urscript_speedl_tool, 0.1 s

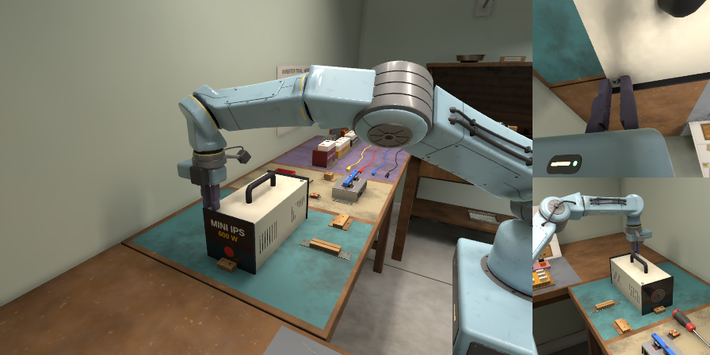R -117 277 553, 0 100 0, 86 0 -52, 13. Camera 1209, 0 37 93, 100 1 0

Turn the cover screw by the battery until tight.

speedl(in_tool([0.035, 0.018, 0.002, 0.00, 0.00, 0.00]), a=5)
rq_move(210)
